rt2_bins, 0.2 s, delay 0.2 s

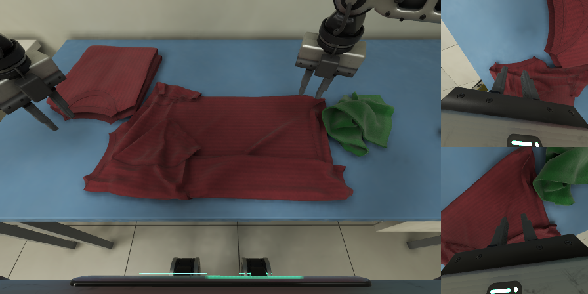R 486 -214 943, 8 -3 -100, -34 -94 0, 28. L 399 345 942, 0 0 -100, 86 -51 0, 30. Base. Head 0 56. Camera 111 0 1261, 56 0 -83, 0 -100 0

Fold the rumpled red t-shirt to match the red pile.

0 139 118 123 127 124 137 187 151 113 121 132 122 102 186 128 128 128 128 128
